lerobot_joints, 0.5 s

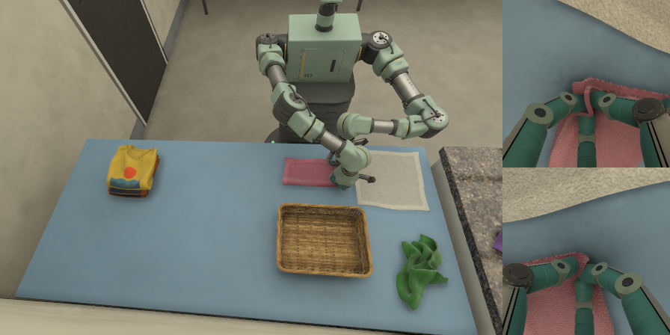R joints 98 -10 -117 60 -89 85 -97, 517 101 816, -9 0 -100, 70 -71 -6, 2, tips 0 -16 145, -1 0 144, -9 3 143. L joints 78 30 -86 122 -143 115 97, 416 97 818, 10 0 -100, 70 71 7, 4, tips 0 12 146, 4 -3 146, -11 -6 144. Torso joints 281. Base. Camera 1026 -159 1835, -49 -10 -87, -8 99 -7
{"right_j1.pos": 97.6, "right_j2.pos": -9.9, "right_j3.pos": -117.0, "right_j4.pos": 60.2, "right_j5.pos": -88.6, "right_j6.pos": 85.4, "right_j7.pos": -96.8, "right_grip.pos": 1, "right_thumb_x.pos": 0.0, "right_thumb_y.pos": -15.9, "right_thumb_z.pos": 144.6, "right_index_x.pos": -0.7, "right_index_y.pos": 0.1, "right_index_z.pos": 144.1, "right_middle_x.pos": -9.4, "right_middle_y.pos": 2.6, "right_middle_z.pos": 142.7, "left_j1.pos": 78.4, "left_j2.pos": 30.2, "left_j3.pos": -85.9, "left_j4.pos": 121.9, "left_j5.pos": -143.4, "left_j6.pos": 115.0, "left_j7.pos": 97.5, "left_grip.pos": 3, "left_thumb_x.pos": 0.0, "left_thumb_y.pos": 12.2, "left_thumb_z.pos": 145.7, "left_index_x.pos": 4.0, "left_index_y.pos": -3.0, "left_index_z.pos": 146.2, "left_middle_x.pos": -11.4, "left_middle_y.pos": -5.7, "left_middle_z.pos": 144.5, "t1.pos": 280.7, "forward.pos": 0.0, "left.pos": 0.0, "turn_left.pos": 0.0}

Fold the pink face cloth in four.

{"right_j1.pos": 99.2, "right_j2.pos": -8.7, "right_j3.pos": -116.1, "right_j4.pos": 61.6, "right_j5.pos": -87.9, "right_j6.pos": 86.2, "right_j7.pos": -97.2, "right_grip.pos": 22, "right_thumb_x.pos": 0.0, "right_thumb_y.pos": 11.7, "right_thumb_z.pos": 126.9, "right_index_x.pos": -31.7, "right_index_y.pos": -17.8, "right_index_z.pos": 109.4, "right_middle_x.pos": 20.8, "right_middle_y.pos": -11.9, "right_middle_z.pos": 116.9, "left_j1.pos": 80.8, "left_j2.pos": 29.3, "left_j3.pos": -85.6, "left_j4.pos": 121.9, "left_j5.pos": -141.8, "left_j6.pos": 117.2, "left_j7.pos": 97.3, "left_grip.pos": 25, "left_thumb_x.pos": 0.0, "left_thumb_y.pos": -18.2, "left_thumb_z.pos": 124.9, "left_index_x.pos": -30.7, "left_index_y.pos": 17.9, "left_index_z.pos": 108.8, "left_middle_x.pos": 21.3, "left_middle_y.pos": 11.9, "left_middle_z.pos": 115.0, "t1.pos": 280.5, "forward.pos": 0.1, "left.pos": 0.0, "turn_left.pos": 0.0}
